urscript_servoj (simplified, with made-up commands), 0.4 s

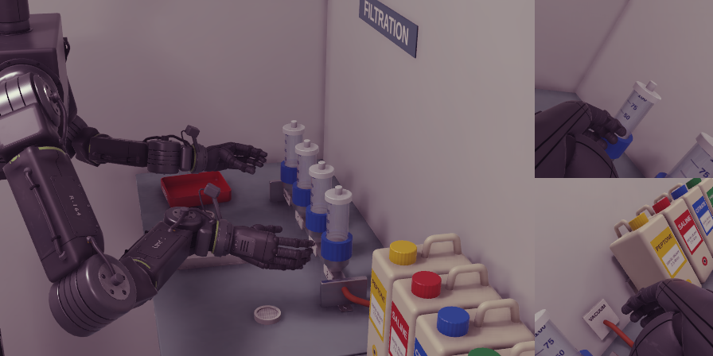R joints 19 48 -62 121 -40 -72 171, 505 -174 153, 85 46 -26, 48 -88 0, 72, tips 13 -3 105, 18 82 105, 3 81 105, -10 82 102, -24 83 89. L joints 0 35 -37 121 -44 -58 155, 506 175 155, 85 -46 -25, -48 -88 0, 72, tips 13 3 105, 18 -82 105, 3 -82 105, -10 -82 102, -24 -83 89. Torso joints 837. Base. Camera 203 -1435 846, 18 90 -41, 98 -20 0
right: servoj([0.3360, 0.8333, -1.0751, 2.1094, -0.7062, -1.2535, 2.9855])
right: rq_move(28)
right: set_thumb([0.013, -0.003, 0.105])
right: set_index([0.018, 0.082, 0.105])
right: set_middle([0.003, 0.081, 0.105])
right: set_ring([-0.010, 0.082, 0.102])
right: set_little([-0.024, 0.083, 0.089])
left: servoj([0.0011, 0.6155, -0.6386, 2.1124, -0.7632, -1.0177, 2.7029])
left: rq_move(28)
left: set_thumb([0.013, 0.003, 0.105])
left: set_index([0.018, -0.082, 0.105])
left: set_middle([0.003, -0.082, 0.105])
left: set_ring([-0.010, -0.082, 0.102])
left: set_little([-0.024, -0.083, 0.089])
set_torso([0.837])
set_base([0.000, 0.000, 0.0000])

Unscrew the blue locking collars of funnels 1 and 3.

right: servoj([0.2753, 0.4853, -0.8964, 1.7161, -0.8967, -1.0684, 2.9866])
right: set_thumb([0.013, -0.003, 0.104])
right: set_middle([0.003, 0.082, 0.105])
right: set_ring([-0.010, 0.083, 0.102])
left: servoj([0.0876, 0.2879, -0.5852, 1.7237, -1.0024, -0.8547, 2.7772])
left: set_index([0.018, -0.081, 0.106])
left: set_middle([0.003, -0.082, 0.106])
left: set_ring([-0.010, -0.083, 0.102])
set_base([0.000, 0.000, -0.0002])
